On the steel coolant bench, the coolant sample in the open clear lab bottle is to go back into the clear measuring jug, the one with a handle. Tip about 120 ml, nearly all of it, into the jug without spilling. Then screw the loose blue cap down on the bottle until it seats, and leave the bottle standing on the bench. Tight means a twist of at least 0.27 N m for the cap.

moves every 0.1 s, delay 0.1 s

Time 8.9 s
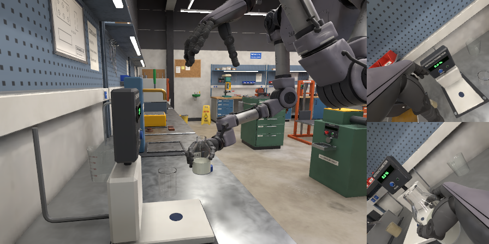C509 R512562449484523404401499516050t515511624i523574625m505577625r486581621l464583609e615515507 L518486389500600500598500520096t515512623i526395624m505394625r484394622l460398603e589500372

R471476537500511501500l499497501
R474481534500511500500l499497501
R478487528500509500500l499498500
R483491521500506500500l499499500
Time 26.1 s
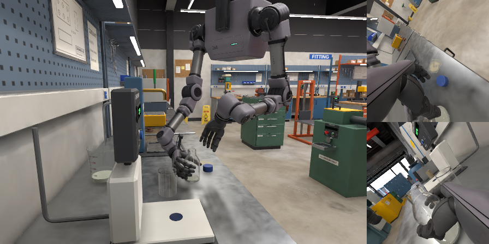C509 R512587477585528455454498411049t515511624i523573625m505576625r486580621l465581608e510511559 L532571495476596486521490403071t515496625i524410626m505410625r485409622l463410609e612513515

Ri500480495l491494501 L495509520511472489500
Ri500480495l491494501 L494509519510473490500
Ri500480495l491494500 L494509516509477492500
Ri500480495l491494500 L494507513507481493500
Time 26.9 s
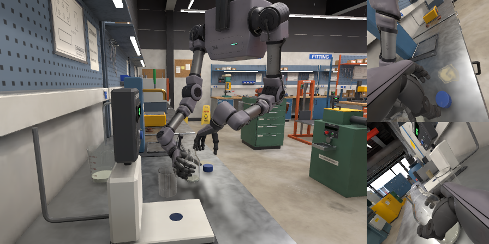C509 R512587477585528455454498411049t515511624i523573625m505576625r486581621l465582608e510511559 L528577506500600500568500426071t515496625i524410626m505410625r485409622l463410609e609511524

Ri500480495l491494501
Ri500480495l491494501
Ri500480495l491494500
Ri500480495l491494500
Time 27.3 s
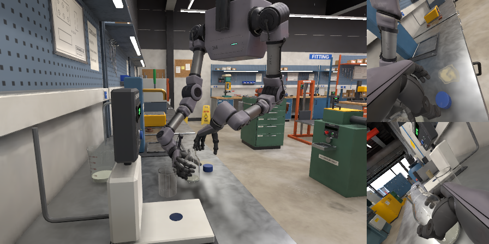C509 R512587477585528455454498411049t515511624i523573625m505576625r486581621l465582608e510511559 L529577506500600500568500426071t515496625i524410626m505410625r485409622l463410609e609511524

Ri500480495l491494500
Ri500480495l491494501
Ri500480495l491493501
Ri500480495l491493501
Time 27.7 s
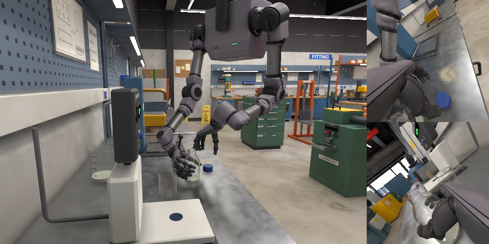C509 R512587477585528455454498411049t515511624i523573625m505576625r486581621l465582608e510511559 L529577506500600500568500426071t515496625i524410626m505410625r485409622l463410609e609511524

Ri500480495l491494501
Ri500480495l491494500
Ri500480495l491494500 L500502500i500501500m500502500r500502500l500502501
Ri500480495l491494500 L500509500t500498500i500502500r500503500
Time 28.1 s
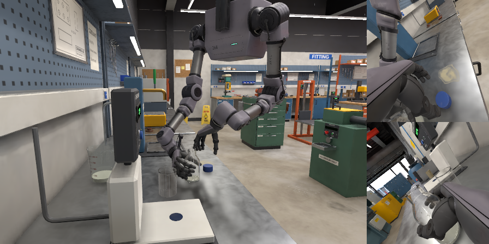C509 R512587477585528455454498411049t515511624i523573625m505576625r486581621l465582608e510511559 L529577506500600500568500426071t515496625i524410626m505410625r485410622l463410609e609511524

Ri500480495m501485494l491493501 L500518500t500497500r501506500l501505500
Ri500480495l491493501 L500529500t500501500i500501500m500501500r500501500l500502500
Ri500480495l491493501 L500536500t500499500i500503500m500504500r500503500l501504500
Ri500481495l491494501 L500533500t500497500i500504500m500505500r500505500l501504500
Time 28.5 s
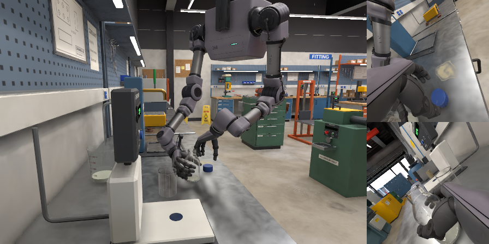C509 R512587477585528455454498411049t515511624i523573625m505576624r486581621l465581608e510511559 L529588506500600501568500426068t515495625i524413626m505413625r486413622l464415609e607513521

Ri500481495l491494501 L501527501t500493500m500505500l501505500
Ri500481496l491494501 L500520500t500491500i500504500m500505500r500505500
Ri500481496l491494500 L500515500t500498500i500504500m500504500
Ri500481496l491494500 L500507500t500498500i500504500
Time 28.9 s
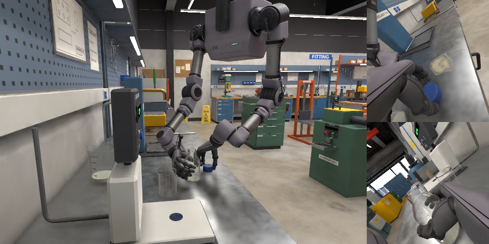C509 R512587477585528455454498411049t515511624i523573625m505576624r486581621l465582608e510511559 L529597506500600501567500426054t515488625i524418626m505419625r486420622l465420609e605514518

Ri500480495l491494500 L500502500i500501500m500501500
Ri500480495l491494501 Lt500490499i500504500m500502500
Ri500480495l491493501 Lt500498500m500503500r500502500l501502500
Ri500481495l491493501 Lt500497500i499506500m500506500r501506500l501506500
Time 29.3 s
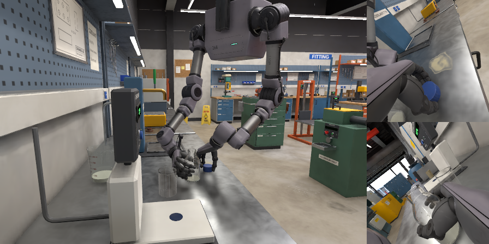C509 R512587477585528455454498411049t515511624i523573625m505576624r486581621l465582608e510511559 L529598506500600500567500426046t515483625i523422626m505422625r486420622l465420609e605514518

Ri500481495l491494501 Lt500497500i499506500l502509500
Ri500481495l491494501 Lt500495500i499506500m500505500r500505500l501505500
Ri500481496l491494500 Lt500500499i499506500m500505500r500505500l501504500
Ri500481496l491494500 Lt500493499i500504499m500502499r501506500l501504500
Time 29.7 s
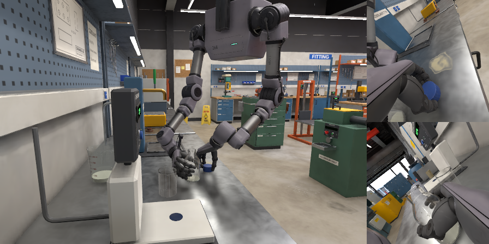C509 R512587477585528455454498411049t515511624i523573625m505576624r486581621l465582608e510511559 L529598506500600500567500426042t515483625i523426626m505426626r487426622l467427609e605514518

Ri500481496l491494500 Lt501483497i499507498m500503499
Ri500480495l491494501 Lt502474494i499510497m500504498
Ri500480495l491493501 L500498500i499511497
Ri500480495l491493501 L500492500i499514497m500509498r500502500l500501500
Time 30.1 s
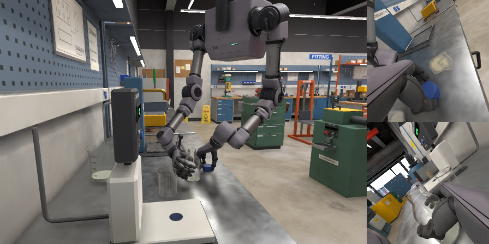C509 R512587477585528455454498411049t515511624i523573625m505576624r486581621l465582608e510511559 L529598506500600500567500426039t514480624i523426625m505425625r487432622l467431609e605514518

Ri500481495l491494501 L500484500i499515497
Ri500481495l491494501 L499475500500499500500t503479496
Ri500481495l491494500 L499467499500498500500t503479495
Ri500481496l491494500 L497458497500497500500
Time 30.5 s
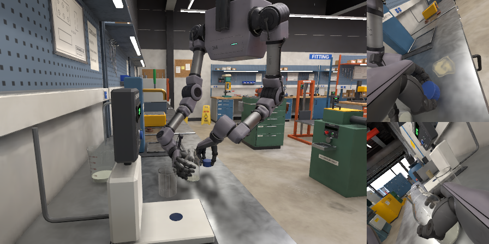C509 R512587477585528455454498411049t515511624i523573625m505576624r486581621l465582608e510511559 L528590506500600500568500427039t514480624i523427625m505426626r487433622l468432609e606513520

Ri500481496l491494500 L495451494500495500500
Ri500481496l491494501 L491449490500491499500
Ri500480495l491493501 L488452486500488499500
Ri500480495l491493501 L485460482501485500500
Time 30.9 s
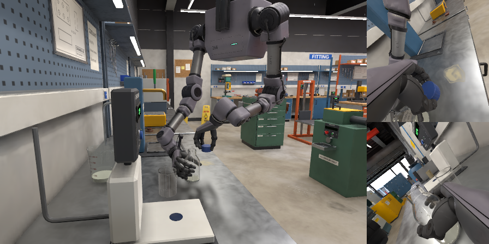C509 R512587477585528455454498411049t515511624i523573625m505576624r486581621l465582608e510511559 L525567502500600500577500436039t514480624i523427625m505426626r487434622l468432609e609511524

Ri500480495l491494501 L483468480501482500500
Ri500481495l491494501 L482477478500482500500
Ri500481495l491494500 L480485478500482500500
Ri500481495l491494500 L480490477500482500500
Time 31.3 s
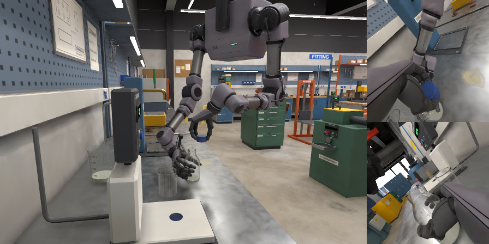C509 R512587477585528455454498411049t515511624i523573625m505576624r486581621l465582608e510511559 L518557492500600500591500458039t514480624i523427625m505426626r487434622l468432609e606513520

Ri500481496l491494500 L480494477500482500500
Ri500481496l491494501 L480498476499481500500
Ri500481496l491493501 L480501476499482500500
Ri500480495l491493501 L483504480500485501500
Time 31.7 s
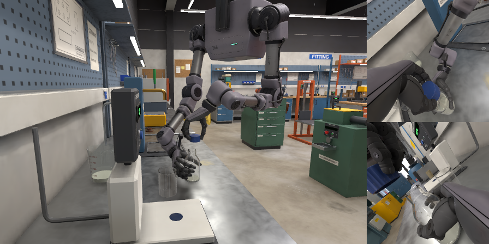C509 R512587477585528455454498411049t515511624i523573625m505576624r486581621l465582608e510511559 L510555482501600500599500483039t514480624i523427625m505426626r487434622l468432609e601515515

Ri500480495l491494501 L485506482500488501500t504478495
Ri500480495l491494501 L490508487499491500500
Ri500481495l491494500 L493509491499494500500
Ri500481495l491494500 L497506497
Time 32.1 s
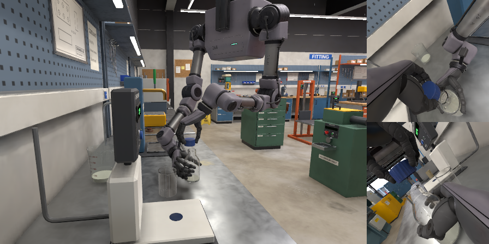C509 R512587477585528455454498411049t515511624i523573625m505576624r486581621l465582608e510511559 L505559476500600500600500497039t516480624i523427625m505426625r487434622l468432609e599515512

Ri500481495l491494500 L499502499500499500500
Ri500481495l491494501
Ri500481496l491493501
Ri500481496l491493501 L501500501
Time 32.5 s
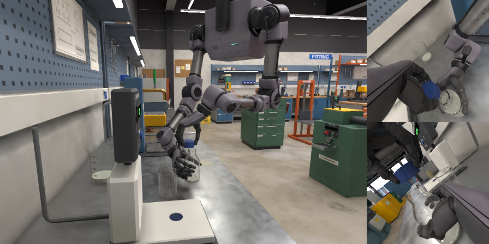C509 R512587477585528455454498411049t515511624i523573625m505576624r486581621l465582608e510511559 L505559476500600500600500498039t516480624i523427625m505426625r487434622l468432609e598515512

Ri500481496l491494501 L502501502
Ri500480495l491494501 L503501504
Ri500480495l491494500 L504501504
Ri500480495l491494500 L504501504
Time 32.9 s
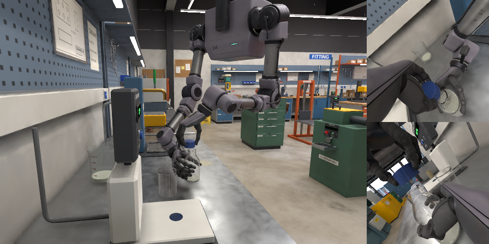C509 R512587477585528455454498411049t515511624i523573625m505576624r486581621l465582608e510511559 L506559477500600500600500498039t516480624i523427625m505426625r487434622l468432609e599515513

Ri500481495l491494500 L503502504
Ri500481495l491493501 L503503504
Ri500481495l491493501 L504503504
Ri500481495l491493501 L504503504
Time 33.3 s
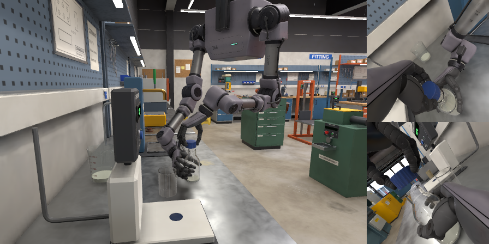C509 R512587477585528455454498411049t515511624i523573625m505576624r486581621l465582608e510511559 L507560478500600500600500498039t516480624i523427625m505426625r487434622l468432609e600515514

Ri500481495l491494501 L503503504
Ri500481496l491494501 L502504503
Ri500481496l491494500 L501505502
Ri500481495l491494500 L501506501t501478495
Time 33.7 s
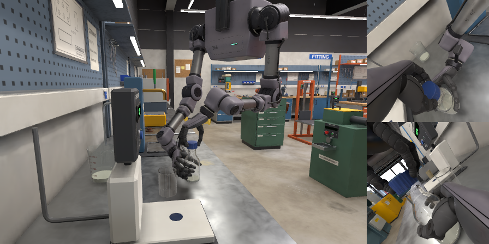C509 R512587477585528455454498411049t515511624i523573625m505576624r486581621l465582608e510511559 L508562480500600500600500498039t516480624i523427625m505426625r487434622l468432609e602514516

Ri500480495l491494500 L500506500
Ri500480495l491493501 L500506500
Ri500481495l491493501 L500505500
Ri500481495l491493501 L501505500
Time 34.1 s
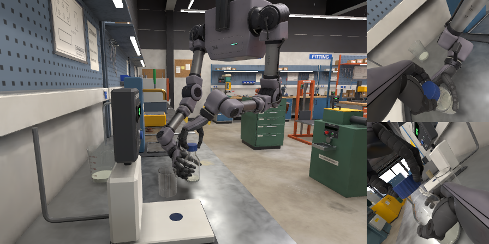C509 R512587477585528455454498411049t515511624i523573625m505576624r486581621l465582608e510511559 L508564480500600500600500498039t514480624i523427625m505426626r487434622l468432609e602514516

Ri500481495l491494501 L500506500
Ri500481495l491494501 L500506500
Ri500481496m501485495l491494500 L500506500
Ri500481496l491494500 L500506500
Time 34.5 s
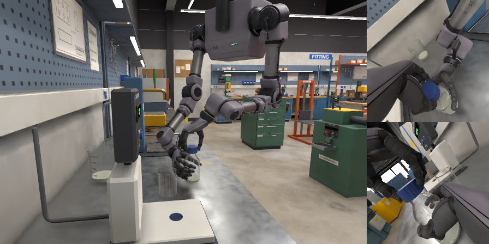C509 R512587477585528455454498411049t515511624i523573625m505576624r486581621l465582608e510511559 L508567480500600500600500498039t514480624i523427625m505426626r487434622l468432609e602514516

Rt502539491i500481495l491494500 L500506500
Ri500480495m501485495r500493499l491493501 L500505500
R500500500i500480495m501485495l491493501 L501500500t504477495m500509497
Ri500481495m501485495l491493501
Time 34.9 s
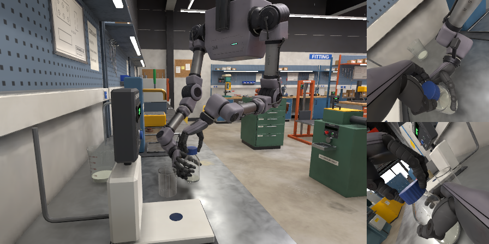C509 R512587477585528455454498411049t515511624i523573625m505576624r486581621l465581608e510511558 L508568480500600500600500498039t514481624i523427625m505426625r487434622l468432609e602514516

Ri500481495m501485495l491494501
Ri500481495m501485495l491494501
Ri500481495m501485495l491494500
Ri500481495m501485495l491494500
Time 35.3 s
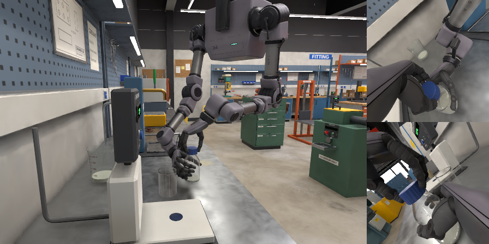C509 R512587477585528455454498411049t515511624i523573625m505576624r486581621l465582608e510511559 L508568480500600500600500498039t515481624i523427625m505426625r487434622l468432609e602514516

Ri500481495m501485495l491494500 L500500500500505500500t503474493i499515496
Rt501539491i500481495m501485495l491493501 L500501500500524500500t503472492i499516496m500510497
Ri500481496m501485495l491493501 L500501500499544500500i499517496
Ri500481496m501485495l491493501 L500500499499554500500t503471492
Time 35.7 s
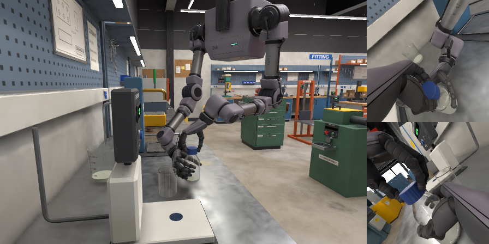C509 R512587477585528455454498411049t515511624i523573625m505576624r486581621l465582608e510511559 L508568480500600499594500466039t515480624i523427625m505426625r487434622l468432609e599516508

Ri500481496m501485495l491494501 L500501499500555499500
Ri500481495m501485495l491494501 L500501499501555499500
Ri500481495m501485495l491494501 L500500500501555499500t503473492i499516496
Ri500481495m501485495l491494500 L500500500500555499500t503474493
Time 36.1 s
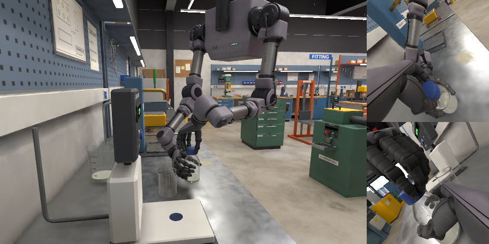C509 R512587477585528455454498411049t515511624i523573625m505576624r486581621l465582608e510511559 L509568480500600499550500413039t515480624i523427625m505426625r487434622l468432609e588516497

Ri500481495m501485495l491494500 L499500500500550499500t502482496i499511498m500507498
Rt502539491i500481495m501485495l491494500 L499500500500531499500t500495500i500503500m500502500
Ri500481495m501485495l491494501 L500500501500511499500t499500500i500499500m500499500
Ri500481495m501485495l491493501 Lt499500500r500499500l500499500
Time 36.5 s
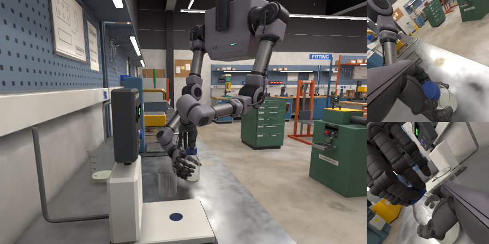C509 R512587477585528455454498411048t515511624i523573625m505576624r486581621l465582608e510511559 L508568480500600500495500400041t515482625i523426626m505426625r487434622l468432609e573513491

Ri500481495m501485495l491493501 L500501500t500500499i500499500m500499500r500498500l500498500
Ri500481496m501485495l491493501 Li500499500m500499500
Ri500481496m501485495l491494501 Lt500501500i500497500m500497500r500497500l499497500
Ri500481495m501485495l491494500 Lt500501500i500498500
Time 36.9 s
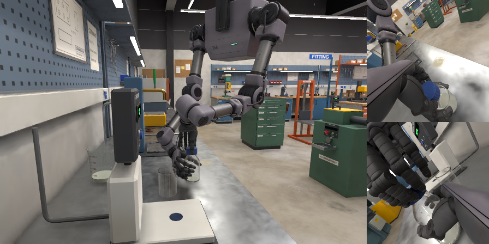C509 R512587477585528455454498411048t515511624i523573625m505576624r486581621l465582608e510511559 L509568480500600500495500400044t515483624i523425626m505425625r487432622l467430609e572513491

Ri500481495m501485495r500493499l491494500 L500500500500495500500t500503500i500497500m500497500r500497500l499497500
Ri500481495m501485495r500493499l491494500 L500500500500476500500t500503500i500497500m500497500r499493500l499494500
Ri500481495m501485495l491493501 L500500500500456501500t500502500m500498500r499491500l498492500
Ri500481495m501485495l491493501 L502500500500446501500
